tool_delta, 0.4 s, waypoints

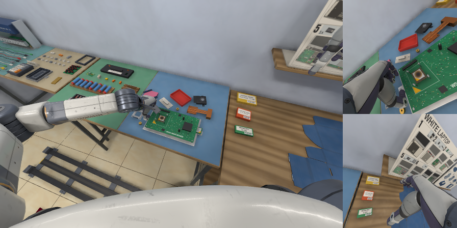R 416 197 325, 0 100 0, 73 0 68, 96, tips 15 -12 123, 21 106 124, 4 106 125, -13 107 122, -28 104 102. L -103 514 381, 0 100 0, -34 0 -94, 26, tips 16 -18 108, 16 -75 107, 6 -44 73, -10 -40 65, -22 -39 59. Base. Head -5 54. Camera 563, 0 81 59, 100 0 0

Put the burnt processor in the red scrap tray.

R500500500 L557500495500500500503t501502499i500497501m500500502r500500501l500500501 B500500500
